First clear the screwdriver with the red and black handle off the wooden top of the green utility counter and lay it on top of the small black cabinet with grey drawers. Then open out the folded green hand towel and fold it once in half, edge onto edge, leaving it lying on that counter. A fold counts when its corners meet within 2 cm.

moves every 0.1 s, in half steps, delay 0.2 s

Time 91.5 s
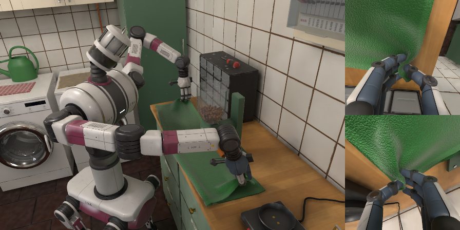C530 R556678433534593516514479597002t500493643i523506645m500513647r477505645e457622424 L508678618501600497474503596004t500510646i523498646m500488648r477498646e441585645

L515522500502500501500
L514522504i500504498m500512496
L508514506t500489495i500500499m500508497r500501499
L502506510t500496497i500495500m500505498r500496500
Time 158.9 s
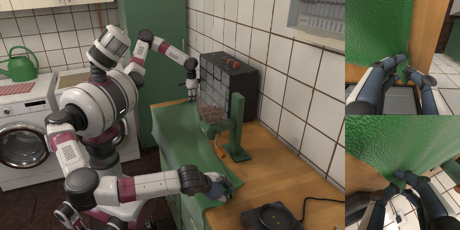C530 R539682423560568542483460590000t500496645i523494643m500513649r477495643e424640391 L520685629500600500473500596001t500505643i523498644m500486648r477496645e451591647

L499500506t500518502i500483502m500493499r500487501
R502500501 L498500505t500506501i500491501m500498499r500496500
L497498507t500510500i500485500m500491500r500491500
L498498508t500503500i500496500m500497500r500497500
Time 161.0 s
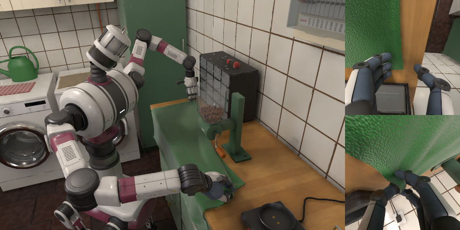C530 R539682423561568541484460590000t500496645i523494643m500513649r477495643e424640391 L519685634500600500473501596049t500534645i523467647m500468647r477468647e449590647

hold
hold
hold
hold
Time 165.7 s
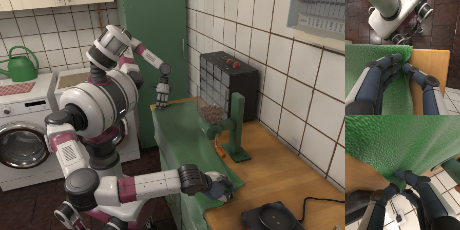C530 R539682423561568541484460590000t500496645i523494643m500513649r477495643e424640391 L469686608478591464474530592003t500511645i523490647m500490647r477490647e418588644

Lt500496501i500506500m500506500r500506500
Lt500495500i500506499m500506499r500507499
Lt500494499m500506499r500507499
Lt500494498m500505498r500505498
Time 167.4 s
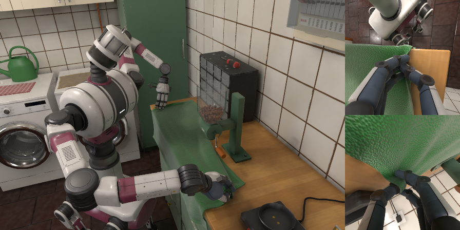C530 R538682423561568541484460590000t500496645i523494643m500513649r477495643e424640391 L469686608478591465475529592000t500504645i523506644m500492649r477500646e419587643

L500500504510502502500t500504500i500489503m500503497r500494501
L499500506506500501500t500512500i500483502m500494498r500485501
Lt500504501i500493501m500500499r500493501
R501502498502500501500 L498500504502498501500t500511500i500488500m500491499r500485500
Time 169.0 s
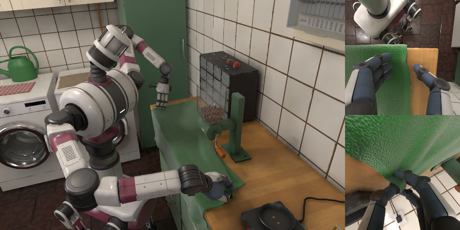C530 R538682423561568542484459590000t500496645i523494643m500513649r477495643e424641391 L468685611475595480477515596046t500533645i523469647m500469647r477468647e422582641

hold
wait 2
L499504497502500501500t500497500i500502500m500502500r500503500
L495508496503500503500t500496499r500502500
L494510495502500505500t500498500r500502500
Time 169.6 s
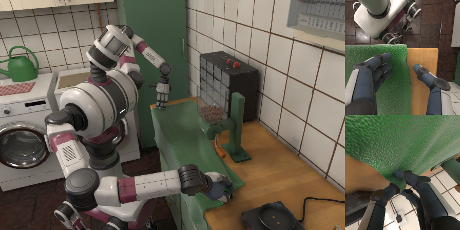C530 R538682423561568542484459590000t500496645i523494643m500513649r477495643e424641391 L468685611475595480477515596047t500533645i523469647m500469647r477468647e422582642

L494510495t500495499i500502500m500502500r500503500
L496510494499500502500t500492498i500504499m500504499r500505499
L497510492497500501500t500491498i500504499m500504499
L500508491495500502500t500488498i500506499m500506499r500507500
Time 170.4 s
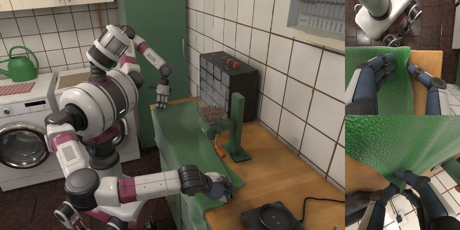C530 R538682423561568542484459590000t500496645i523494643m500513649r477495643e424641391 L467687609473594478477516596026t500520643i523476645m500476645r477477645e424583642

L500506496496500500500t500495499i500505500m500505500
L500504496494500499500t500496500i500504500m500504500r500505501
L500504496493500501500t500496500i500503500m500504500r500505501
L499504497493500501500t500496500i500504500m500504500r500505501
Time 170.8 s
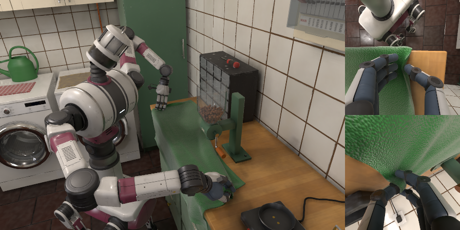C530 R538682423561568542484459590000t500496645i523494643m500513649r477495643e424641391 L468687607474593474477520595011t500512641i523483645m500483645r477482644e423585643

L499504497494500499500t500496499i500504500m500504500r500504500
L499504497492500498500t500496499i500504500m500504500r500504500
L500502496489500499500t500496499i500504499m500504499r500504500
L500500496486500498500t500496499m500504499r500504500
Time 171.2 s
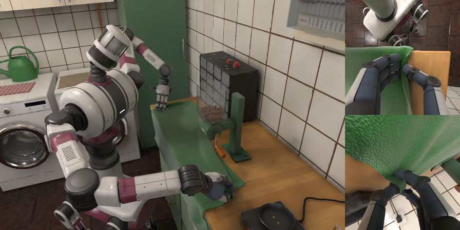C530 R538682423561568542484459590000t500496645i523494643m500513649r477495643e424641391 L468687607475592470477525594004t500509641i523487645m500487645r477486644e421586644

L499500497486500498500t500496499m500504499r500503500
L500500500490500498500t500496499i500502500r500502500
Lt500498500i500501501r500501501
Lt500502501i500499501m500502500r500499501
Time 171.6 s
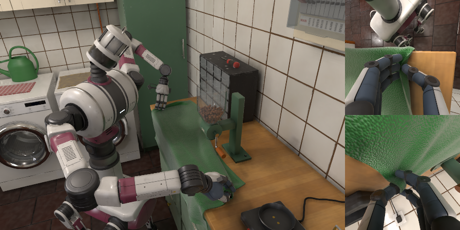C530 R538682423561568542484459590000t500496645i523494643m500513649r477495643e424641391 L468687606477589461478535591001t500507641i523490644m500488645r477491644e418590645

Lt500502501i500498501r500499501
R500500500 Lt500502501i500499501
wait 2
Lt500500501
hold
Lm500502500
R498500499 L500498500i500501500r500500501
R485494495 L502486505501500503500t500499500
R469488490 L501474512502500505500m500502500
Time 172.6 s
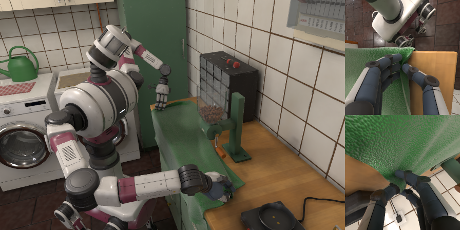C530 R538682423561568542484459590000t500496645i523494643m500513649r477495643e424641391 L468687606477589460478535591002t500509643i523490646m500488646r477490645e417590645

R453484487502500496500 L501470518501500512500i500501500m500502500r500501500
R445482486505498494500 L503472523501500516500
R449486487508498493500 L504476526502500521500t500498499m500503499r500502499
R458488490507498494500 L504478524502500521500i500501500r500501500
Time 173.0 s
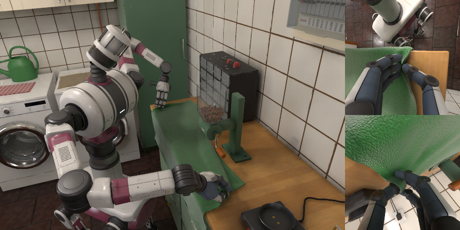C530 R531679421562566542483459590000t500496645i523494643m500513649r477495643e414639386 L468681609472588461476533591001t500509643i523491646m500489646r477491646e419587644

R477492494 L503480521502498519500r500501500
L501484516502498514500t500498500
L500492509500500509500
R500502500
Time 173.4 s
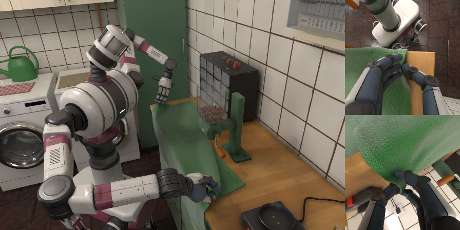C530 R524677419564563545481457588000t500496645i523494643m500513649r477494643e408640384 L469677614461584462471528592001t500508643i523492646m500490646r477492645e425586644

Li500501500m500503499r500501500
L500500500t500498499
hold
Lt500497499r500501500
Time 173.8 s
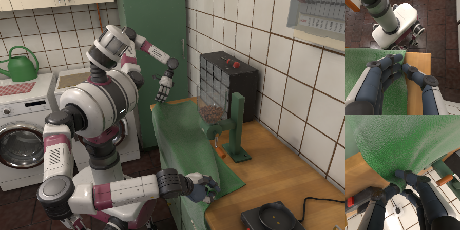C530 R524677419563563545481456588000t500496645i523494643m500513649r477494643e408640384 L468676614459583462471527592001t500508643i523492646m500490646r477492646e426586644

hold
Lm500504499
Li500501500
hold
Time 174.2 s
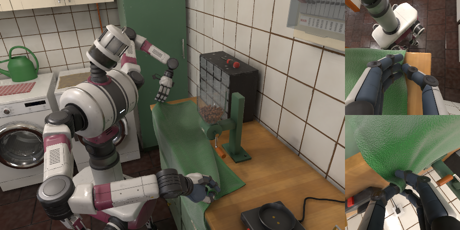C530 R524677419563563545481456588000t500496645i523494643m500513649r477494643e408640384 L469676614459583462471527592000t500508643i523493646m500489646r477493646e426586644

Lr500501500
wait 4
L501504498506500496500
L501510498511502494500
L502512496514502493500
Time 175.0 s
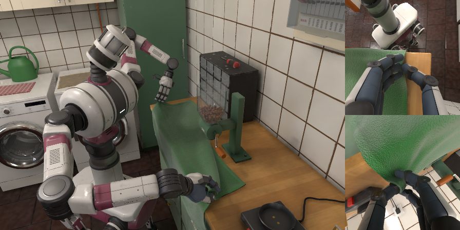C530 R524677419563563545481456588000t500496645i523494643m500513649r477494643e408640384 L469676614459583462471527592000t500508643i523493646m500490647r477494646e426586644

L502514496515502491500
L502514495515502491500
L502514495515502491500
L502514495515502491500t500497499
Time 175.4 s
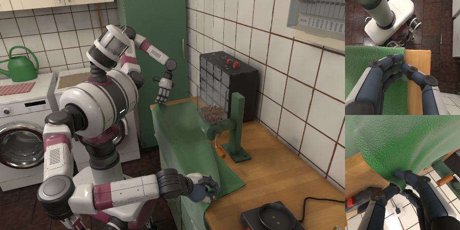C530 R524677419563563545481456588000t500496645i523494643m500513649r477494643e408640384 L469679614464589473474518595000t500507643i523493646m500490647r477494646e425583643

L502514496515502491500m500504499
L502512496512502492500
L502510495510502493500
L500506496506502496500i500501500
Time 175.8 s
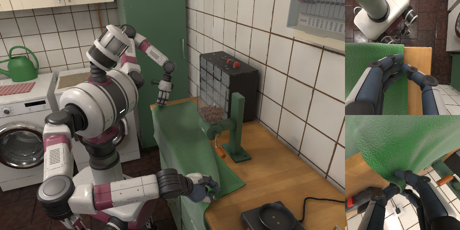C530 R524677419563563545481456588000t500496645i523494643m500513649r477494643e408640384 L470682613469593483476509597000t500507643i523493646m500490647r477494646e426581642

hold
hold
Lm500505498r500501500
hold
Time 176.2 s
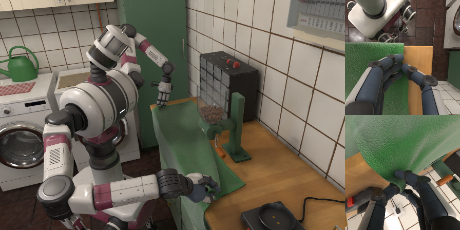C530 R524677419563563545481456588000t500496645i523494643m500513649r477494643e408640384 L470683612470594486477507597000t500507643i523494646m500490647r477494646e427581641

hold
Lt500506503i500488504m500496502r500488504
Lt500525508i500461507m500475506r500461507
Lt500548508i500425497m500461505r500424497
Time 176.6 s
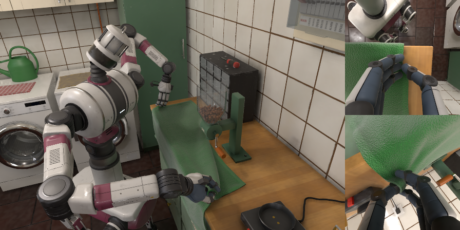C530 R524677419563563545481456588000t500496645i523494643m500513649r477494643e408640384 L470683612470594486477507597000t500507643i523494646m500490647r477494646e427581641

Lt500559501i500423486m500449500r500425487
Lt500548496r500439476
Lt500530493i500474486m500471494r500471483
Lt500515495i500489492r500485489
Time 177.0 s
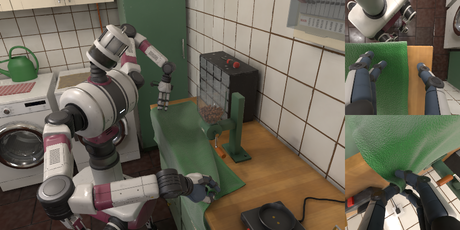C530 R524677419563563545481456588000t500496645i523494643m500513649r477494643e408640384 L470683612470594486477507597100t500559651i523413641m500442651r477414641e427581641

Lt500509496i500492493m500491497r500493494
Li500492493
Li500494495
Lt500502499
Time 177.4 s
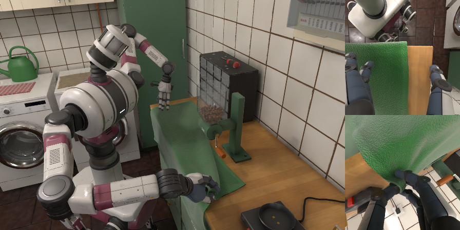C530 R524677419563563545481456588000t500496645i523494643m500513649r477494643e408640384 L470683612470594486477507597126t500574646i523401632m500427647r477399630e427581641

Lt500501500
hold
hold
hold
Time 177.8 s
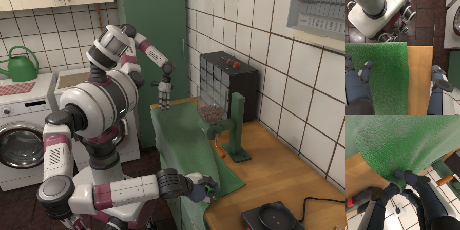C530 R524677419563563545481456588000t500496645i523494643m500513649r477494643e408640384 L470683612470594486477507597126t500576645i523397629m500426647r477398629e427581641

hold
hold
hold
hold
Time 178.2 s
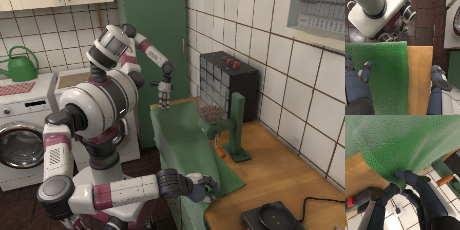C530 R524677419563563545481456588000t500496645i523494643m500513649r477494643e408640384 L470683612470594486477507597126t500576645i523397629m500426647r477398629e427581641

hold
hold
hold
hold
hold
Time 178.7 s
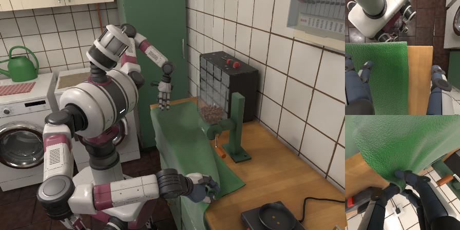C530 R524677419563563545481456588000t500496645i523494643m500513649r477494643e408640384 L470683612470594486477507597126t500576645i523397629m500426647r477398629e427581641

hold
L496502498501498503500t500494500m500505500
L490504498499496506500t500488500m500512500
L486504496500496509500
L485502495500496509500t500490499m500510499
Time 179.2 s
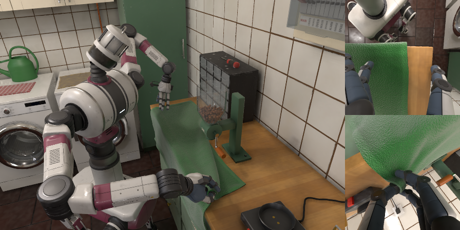C530 R524677419563563545481456588000t500496645i523494643m500513649r477494643e408640384 L469684612468594486476507597121t500570646i523397629m500432647r477398629e428580641

L485502493498496508500t500492499m500510499
L487504494499494506500t500493500m500511500
L488504497499496506500t500494500m500512500e511494496
L488502497499496506500t500494500m500512500
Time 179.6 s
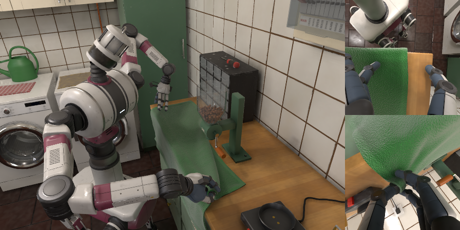C530 R524677419563563545481456588000t500496645i523494643m500513649r477494643e408640384 L466684611464592484472505596096t500560645i523397629m500446647r477398629e429580641

L495500498500498504500t500493500m500512500
L498500499t500492500m500512500
Lt500491500m500512500
Lt500491500m500511500
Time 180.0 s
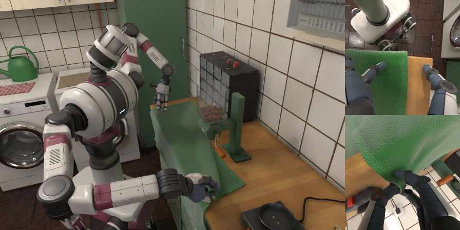C530 R524677419563563545481456588000t500496645i523494643m500513649r477494643e408640384 L464684610461591484470505595076t500553645i523397629m500459647r477398629e431579641

Lt500491500m500505500
Lt500491500m500504500
Lt500491500
Lt500489500
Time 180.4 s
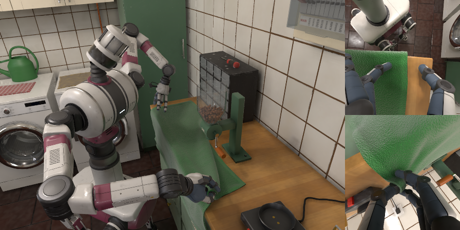C530 R524677419563563545481456588000t500496645i523494643m500513649r477494643e408640384 L464684610461591484470505595059t500545645i523397629m500468647r477398629e431579641

Lt500500499m500503499
Lt500496499i500502502m500509498r500501502
Lt500496499i500501500m500501500r500500501
L498504499t500495500m500498501
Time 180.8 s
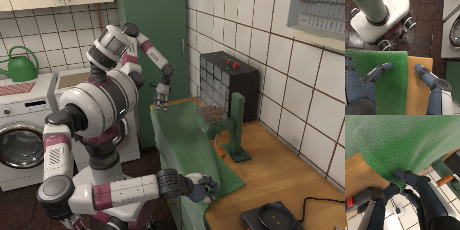C530 R524677419563563545481456588000t500496645i523494643m500513649r477494643e408640384 L464684610461591484470505595048t500538645i523397629m500472646r477398629e431579641

L499510497t500495500i500500499
L499514497i500498498m500504499
L500514500i500498498m500499500r500499499
L499512502r500498498
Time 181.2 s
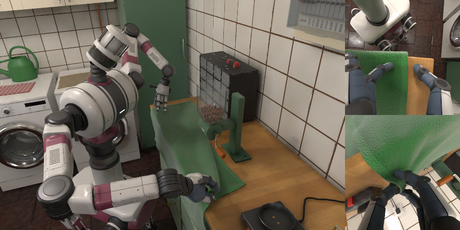C530 R524677419563563545481456588000t500496645i523494643m500513649r477494643e408640384 L464686610461591484470505595043t500532645i523402633m500472647r477399631e432580642

L500510500
Li500495495
Lt500498501m500502500r500498498
L502508496496500498500t500498500i500495495m500504499r500499499
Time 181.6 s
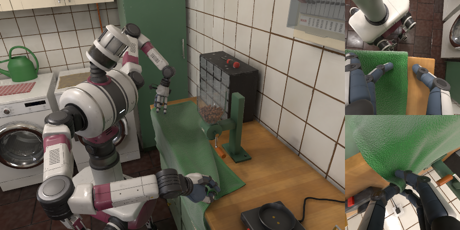C530 R524677419563563545481456588000t500496645i523494643m500513649r477494643e408640384 L464687610461591484470503595042t500531644i523403634m500472646r477399631e433580642

L502508495t500494499i500498498m500511497r500501501
L503508493t500489498i500501501m500517496r500504503
L504508491494500499500t500487498i500505504m500515496r500507506
L504508491t500486497i500505504m500513496r500507505
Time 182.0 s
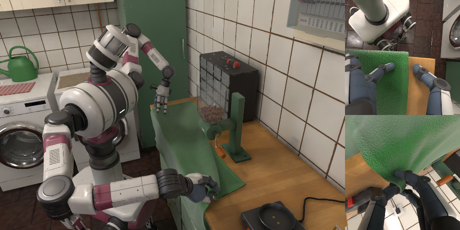C530 R524677419563563545481456588000t500496645i523494643m500513649r477494643e408640384 L464687610461591484470503595036t500531644i523403634m500478645r477400632e433580642

L502506490495500498500t500486497i500505504m500511496r500506505
L502506490t500488497i500504503m500509497r500507504
L502504492496500498500t500490498i500503502m500507498r500507504
L502502495495500498500t500492499m500506499
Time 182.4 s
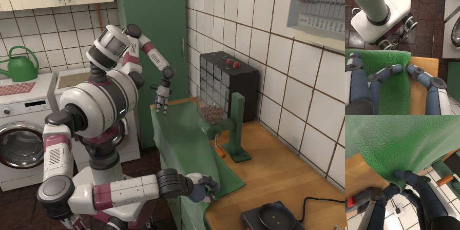C530 R524677419563563545481456588000t500496645i523494643m500513649r477494643e408640384 L465688608461590482470506595003t500516641i523409639m500495640r477409638e434581643

L502502495r500507504
L502502495496500498500t500493499i500501501m500507499r500507504
L502502495496500500500t500492498m500507498r500507504
L502502495494500499500t500491498m500508497
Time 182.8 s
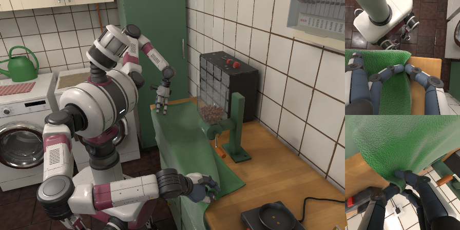C530 R524677419563563545481456588000t500496645i523494643m500513649r477494643e408640384 L465688607462590480470508595001t500514642i523411640m500496641r477415642e433582643

L501502494495500498500m500509496
L501502494493500497500t500490497i500499499
L501502494492500498500m500510496
L502502496494500499500
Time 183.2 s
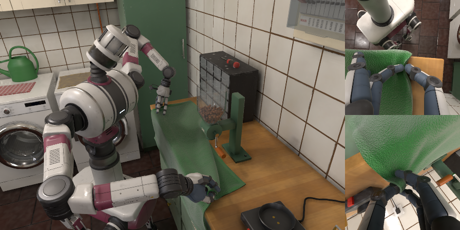C530 R524677419563563545481456588000t500496645i523494643m500513649r477494643e408640384 L465687606463590477470512595000t500514643i523413641m500496642r477420644e431583643

Lr500501500
Lt500490496m500511495
Lr500501500
Lr500501500
